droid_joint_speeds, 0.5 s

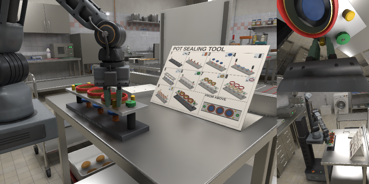R joints 51 13 120 0 48 -101, 298 -290 111, 0 0 -100, 77 -64 -1, 21. Torso joints 519. Base. Camera 24 -754 273, 60 76 -24, 78 -62 -1

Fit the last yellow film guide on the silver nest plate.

[0.03, -0.22, -0.09, 0.00, 0.31, -0.03, 0.37, 0.000, 0.000, 0.000, 0.000]
